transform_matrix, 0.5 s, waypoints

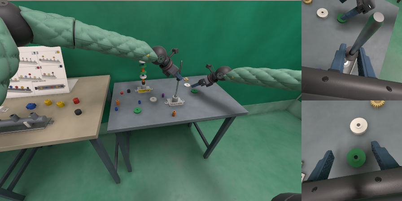R 831 -496 74, 63 33 -71, 46 -89 0, 76. L 738 -300 204, 15 -69 -71, -97 -22 1, 23. Camera 146 -21 545, 76 -13 -64, -18 -98 0
right matrix: 0.627 0.460 0.628 0.831 0.326 -0.888 0.325 -0.496 0.708 0.000 -0.707 0.074; gripper: 0.076
left matrix: 0.161 -0.975 0.153 0.738 -0.687 -0.222 -0.692 -0.300 0.709 0.006 -0.705 0.204; gripper: 0.023

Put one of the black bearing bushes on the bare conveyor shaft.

right matrix: 0.627 0.460 0.629 0.831 0.325 -0.888 0.325 -0.496 0.708 0.001 -0.707 0.074
left matrix: 0.161 -0.975 0.154 0.737 -0.687 -0.223 -0.691 -0.300 0.708 0.006 -0.706 0.098; gripper: 0.012
